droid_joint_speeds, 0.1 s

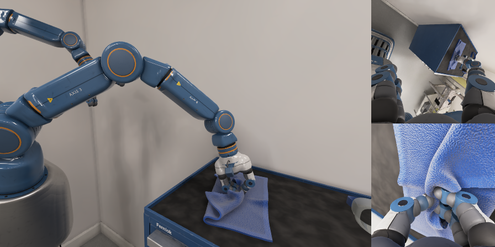R joints 34 40 -18 74 -22 36 -135, 433 -650 987, 9 -35 -93, -23 91 -36, 0, tips 0 -10 111, 16 10 114, -15 11 113. L joints -58 10 -15 114 4 39 164, 339 -117 1262, 22 -52 -82, 50 -66 56, 115, tips 0 72 116, 15 -71 117, -15 -71 117. Torso joints 246. Camera -103 -807 1305, 81 55 -21, 57 -82 2

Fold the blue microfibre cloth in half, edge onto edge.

[-0.20, -0.13, -0.11, 0.34, -0.12, -0.15, 0.22, 1.00, 0.000, 0.000, 0.000, 0.000, 0.000, 0.000, 0.000, 0.000, 0.000, 0.00, 0.00, 0.00, 0.00, 0.00, 0.00, 0.00, 0.00, 0.000, 0.000, 0.000, 0.000, 0.000, 0.000, 0.000, 0.000, 0.000, 0.000]
